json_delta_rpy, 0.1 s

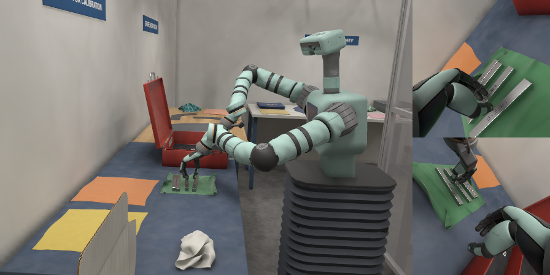R 486 -56 99, -8 -2 -100, 96 27 -8, 24, tips 13 21 104, 18 58 105, 3 58 105. L 582 108 37, -4 0 -100, -100 1 4, 15, tips 12 -26 105, 17 -53 105, 3 -53 105. Base. Camera 457 1514 528, 5 -97 -23, -100 -6 4

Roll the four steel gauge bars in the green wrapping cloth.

{"left": {"position": {"x": -4.4, "y": 0.0, "z": -0.2}, "rotation": {"roll": 0.1, "pitch": -1.1, "yaw": 0.4}, "grip": 0.27, "thumb": {"thumb_x": 0.0, "thumb_y": 1.6, "thumb_z": 0.0}, "index": {"index_x": 0.0, "index_y": -1.7, "index_z": 0.0}, "middle": {"middle_x": 0.0, "middle_y": -1.6, "middle_z": 0.0}}}
